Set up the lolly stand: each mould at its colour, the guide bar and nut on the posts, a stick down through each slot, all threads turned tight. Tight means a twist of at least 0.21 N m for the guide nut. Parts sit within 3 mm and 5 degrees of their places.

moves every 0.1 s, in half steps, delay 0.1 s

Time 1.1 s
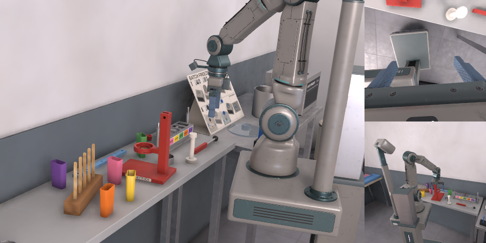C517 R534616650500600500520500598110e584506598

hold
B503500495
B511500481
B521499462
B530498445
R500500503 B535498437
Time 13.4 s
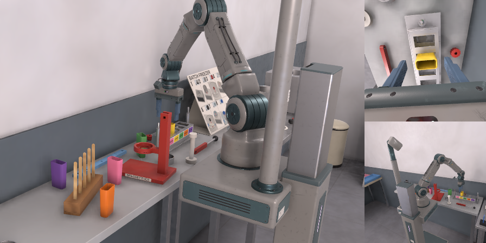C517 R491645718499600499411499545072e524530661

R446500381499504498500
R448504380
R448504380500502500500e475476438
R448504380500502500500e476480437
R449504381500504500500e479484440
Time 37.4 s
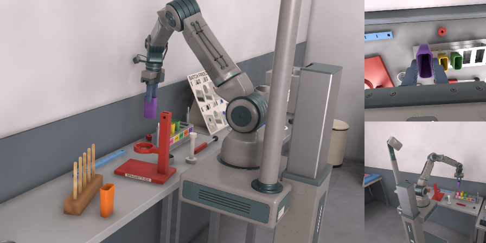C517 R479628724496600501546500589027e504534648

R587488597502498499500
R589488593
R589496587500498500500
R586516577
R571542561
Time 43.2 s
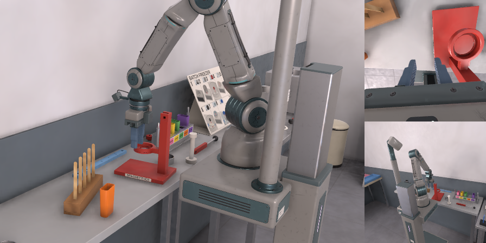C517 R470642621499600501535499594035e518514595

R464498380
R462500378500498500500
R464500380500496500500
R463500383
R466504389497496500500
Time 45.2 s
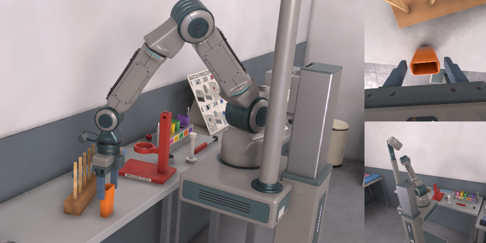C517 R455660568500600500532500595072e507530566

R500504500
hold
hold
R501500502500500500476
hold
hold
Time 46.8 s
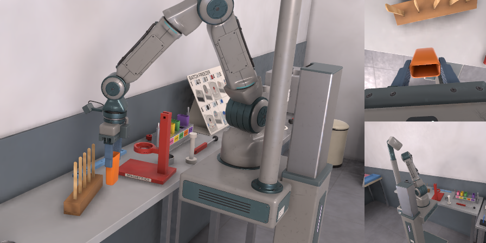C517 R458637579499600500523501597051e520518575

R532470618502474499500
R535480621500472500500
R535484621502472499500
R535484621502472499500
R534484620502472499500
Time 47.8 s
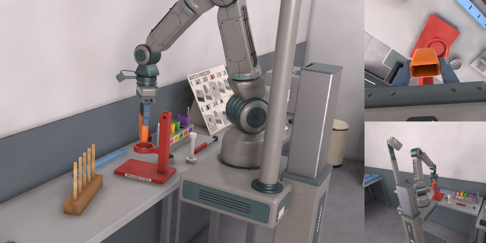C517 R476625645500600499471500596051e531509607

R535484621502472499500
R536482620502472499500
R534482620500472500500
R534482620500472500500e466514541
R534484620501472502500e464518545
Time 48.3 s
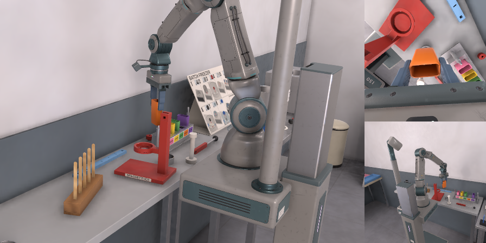C517 R485620677500600499448501585051e525512617

R535482619503472500500
R536482620502472499500
R535482621500472500500
R534484620500472500500
R535484619500472500500
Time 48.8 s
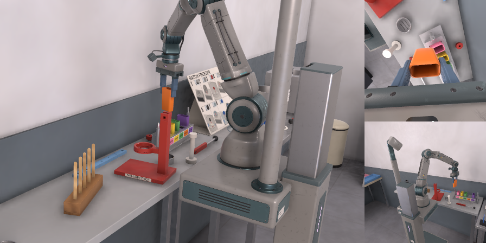C517 R494616709500600499428500569051e518519634

R535486619500472500500e483542581
R534494620501472502500e487548585
R531520614503472500500
R530546602502476499500
R522580578500482500500
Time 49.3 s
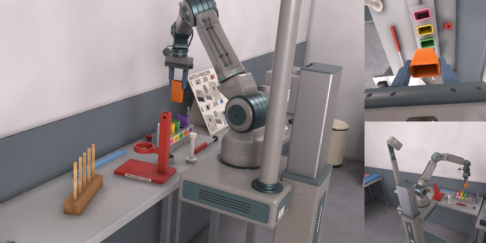C517 R502617737499600499414500551051e515529653

R512602550500488500500
R505602522e486546540
R502586506503498500500e483536524
R499562498
R499536498
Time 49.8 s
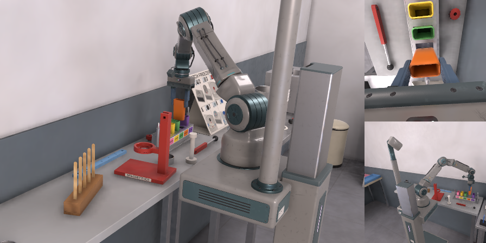C517 R504642746499600499410500544051e512544668

R500516500
hold
hold
hold
R500508497498500501500
R499516496
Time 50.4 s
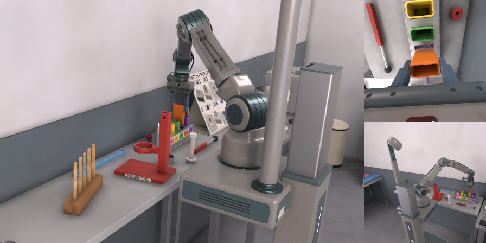C517 R504644746499600499410499544051e512545669

R500522497
R500526500
R500538500
R500546500
R500542500501500502500
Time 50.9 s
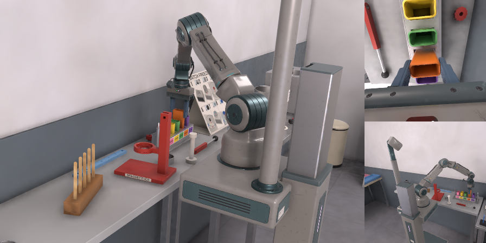C517 R504653746499600499410499544051e512548672

R500534500
R500524500
R499518498
R500510500
hold
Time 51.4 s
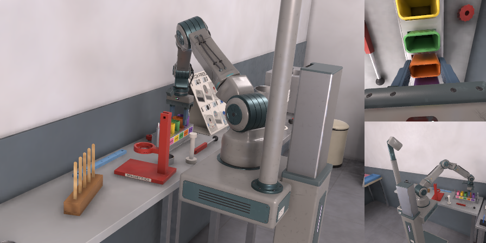C517 R504659746498600499410499545051e511551674

hold
hold
R500500500500500500517
hold
hold
hold
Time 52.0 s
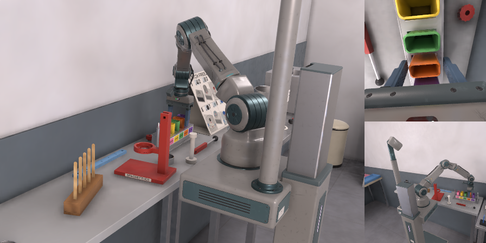C517 R504659746498600499410499544068e512551674

R500492500
R500476500e495492491
R497450497
R494420492
R480410475501500502500
R454422444501500504500
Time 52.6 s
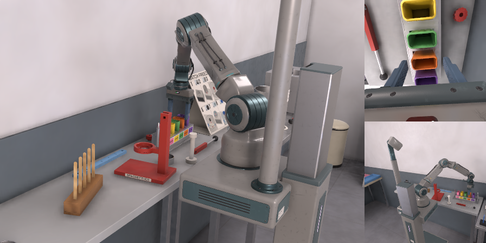C517 R503647745498600500410498545068e512543668

R433450418502500506500e485442425
R421480404502500506500
R418500399504500505500
R418508399504500505500
R416508398504500507500e481472433
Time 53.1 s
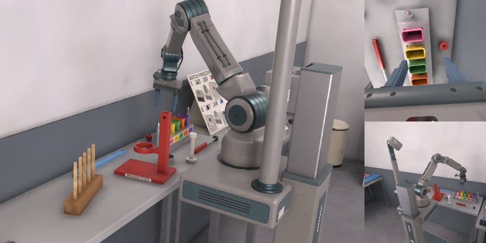C517 R487638725494600502411493544068e509532652

R416508398504500507500e482478434
R415508399504500507500e484482436
R418508399504500507500e483486439
R416508398504500507500
R416508398502500506500
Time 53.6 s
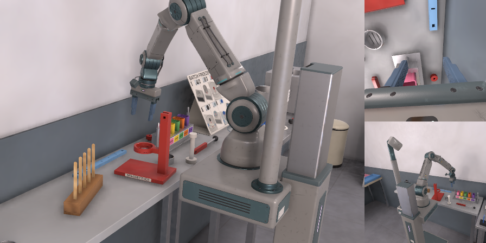C517 R463641695487599506411486544068e503526631

R416510398502500506500
R418516399504500507500
R423534406504500507500e465516448
R432562416502500506500
R448582439503500503500
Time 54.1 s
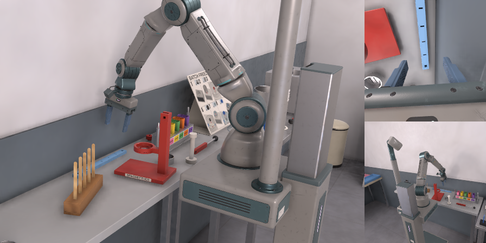C517 R444645671482598509412480544068e498527620

R469588466
R486574483
R496552493500500503500
R499526498
R501510502
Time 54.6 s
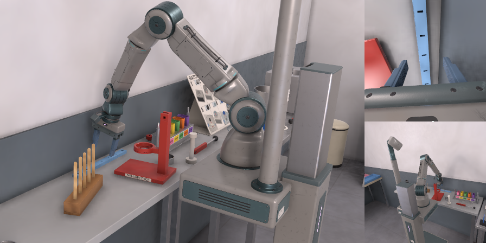C517 R436664661480597510413478544068e488537620

hold
hold
hold
R493510504500500500468
R487522506500502500500
R489536506
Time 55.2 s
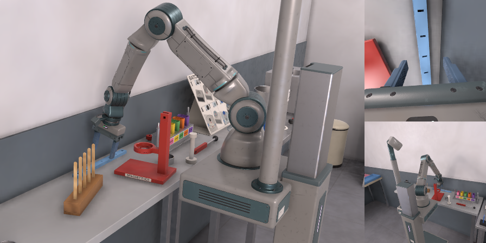C517 R436666662480597510413477544061e487538622

R497540503
R501534502
R500524500
R500512500
hold
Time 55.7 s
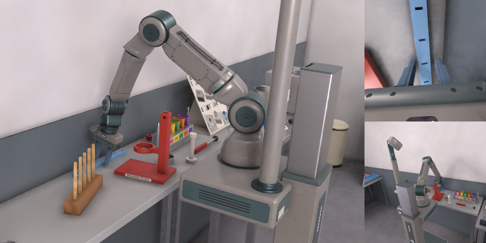C517 R434675662480597510413477545036e483544626

hold
R500500500500500500478
hold
hold
hold
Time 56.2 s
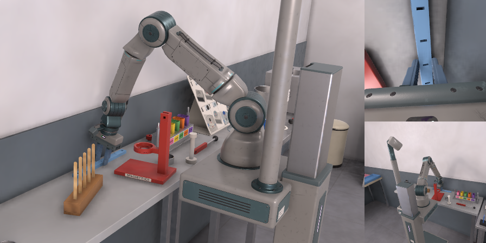C517 R434675662480597510413477545025e483544626

R500492500
R500478500
R503450503e516472472
R509420508
R521400522
R540398542
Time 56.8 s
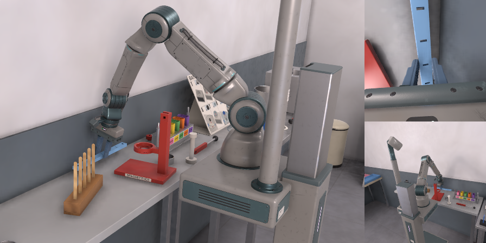C517 R435666663480597510413477545025e486538622

R558412564
R572436581e554462531
R579456590e547474542
R585470594e543482550
R589476595e543486553
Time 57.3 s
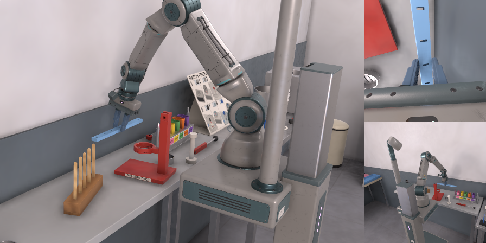C517 R452645683479597510413477544025e504525629

R586476595500498500500e540490552
R586476595
R586476595
R586476595
R585474594
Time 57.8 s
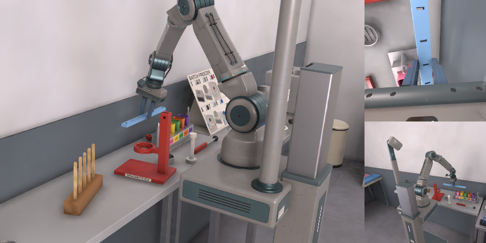C517 R475638708479597510413477543025e514524643

R585476594502500499500e525512547
R585478594e522516546
R574494581e519522552
R558520564500500500500
R535538539
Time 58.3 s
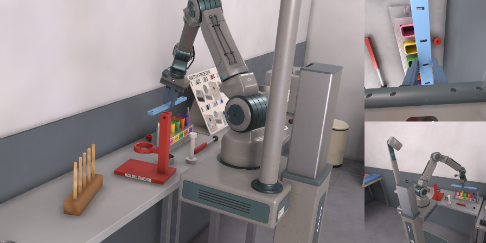C517 R494634730479597510413477543025e520527653

R514538517
R504524502
R502510499
R500502500
hold
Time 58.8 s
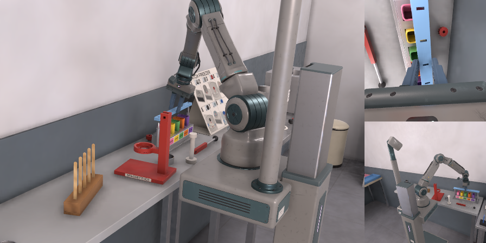C517 R499641735479597510413477543025e521531660

hold
R502504499
R502508499499500498500
R502512499
R499512498
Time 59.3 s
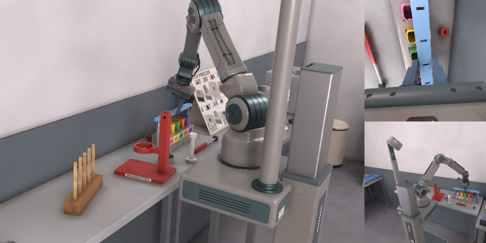C517 R499643735480598510413478543025e520531661

R500514500e508504509
R500514500e513502513
R500518500e511506514
R500524500e507508515
R499524498e507508515
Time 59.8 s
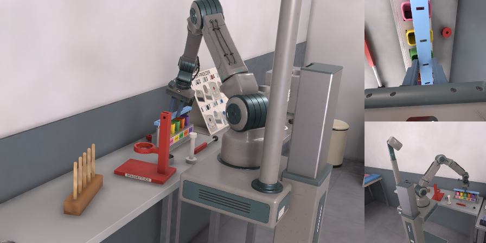C517 R499647735480598509413478543025e522533663

R500518500e507506512
R500510500e506504508
hold
hold
R500502500500500500512
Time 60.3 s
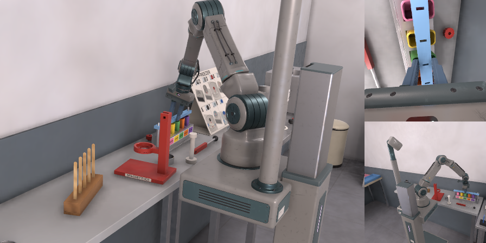C517 R499650735480598510413478543024e523534666

hold
hold
hold
R500496500
R500486500
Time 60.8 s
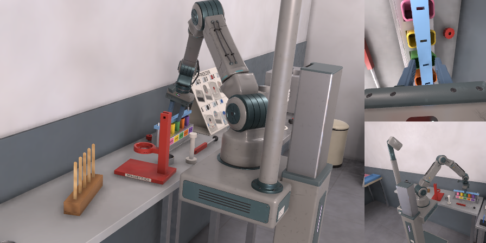C517 R499650735480598509413478543036e523534666

R497472500500502500500
R491454502497516500500
R484448503494532499500
R474468503490548498500
R468492503487558500500
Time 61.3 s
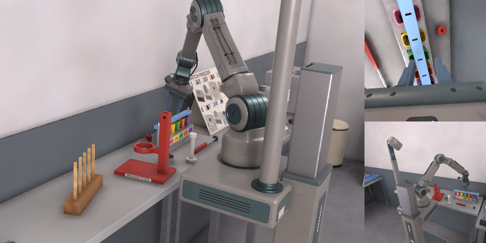C517 R497641735482598510421480557036e522531661

R466510502487564503500
R467516504487564503500
R464516504488564505500e455530498
R464518504489564506500e456528497
R464518504491564508500
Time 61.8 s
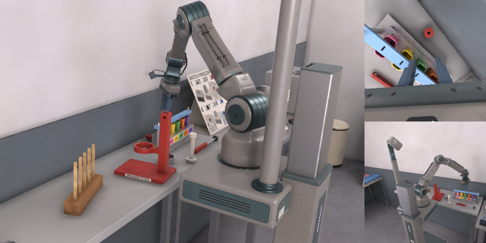C517 R488644736485599507466488593036e511537660

R467518504491564508500
R467520507492564509500
R463524505493562511500
R465536505495562512500
R465550505496560514500e468534503
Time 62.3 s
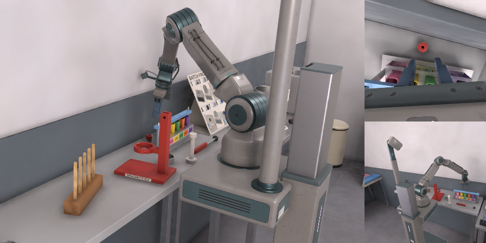C517 R477651738481598510529496596036e501545660

R474562506499548511500
R483568504499532508500
R491554502498518504500
R496536501
R499516498
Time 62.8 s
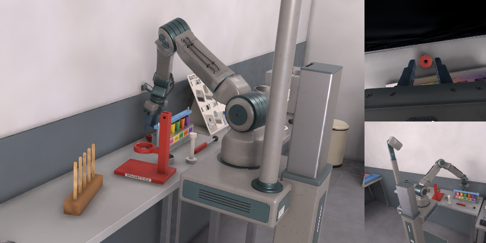C517 R473664739478597513554501584036e497552663

R502504499
hold
hold
R502514499500502500510
R504528499500504500500
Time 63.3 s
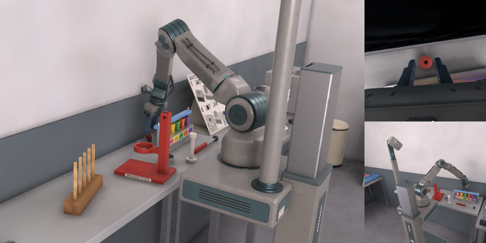C517 R473666738478597514554500584039e496553663

R504538499
R503538500
R500532500
R498522501
R500512500
